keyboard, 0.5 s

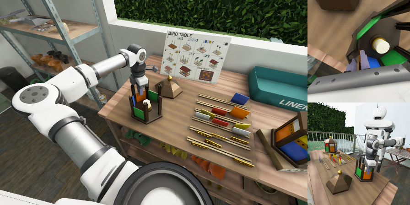R -75 477 496, -1 100 -1, 50 0 -86, 12. Base. Camera 577, 0 75 66, 100 0 0

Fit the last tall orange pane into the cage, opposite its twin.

> z8
